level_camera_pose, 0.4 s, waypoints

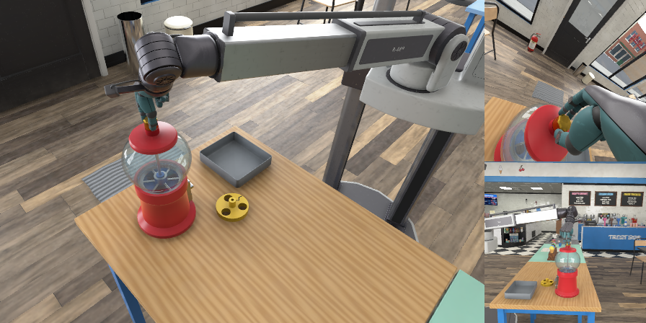R -194 486 647, 0 100 -1, -42 0 91, 24, tips 15 29 122, 24 67 123, 6 68 123, -8 28 66, -17 31 57. Base. Camera 835, 2 68 73, 100 -3 0
R452622412500600499458500591024t500500500i500500500m500500500r500500500l500500500 B500500500

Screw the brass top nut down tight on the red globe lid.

R452622412500600500420500559030t500497499i500505500m500505500r500501500l501500501
